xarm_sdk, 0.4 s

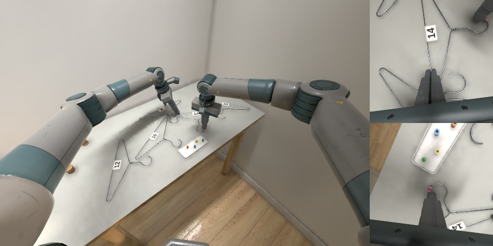R 692 -33 20, 8 -3 -100, 37 93 0, 0. L 797 129 16, 9 -36 -93, -97 -24 0, 1. Base. Camera 138 10 589, 70 8 -71, 11 -99 0
right.set_servo_cartesian([692.0, -32.6, 20.5, -180.0, 5.3, 158.2])
right.set_gripper_position(0)
left.set_servo_cartesian([796.5, 128.6, 15.6, -180.0, -21.9, -76.0])
left.set_gripper_position(9)
base.move(0.0, 0.0, 0.0)

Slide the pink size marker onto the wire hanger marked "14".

right.set_servo_cartesian([681.8, -31.8, 20.4, -179.9, 5.2, 125.1])
left.set_servo_cartesian([796.6, 128.6, 15.2, -180.0, -21.8, -76.0])
left.set_gripper_position(0)
base.move(0.0, 0.1, 0.0)
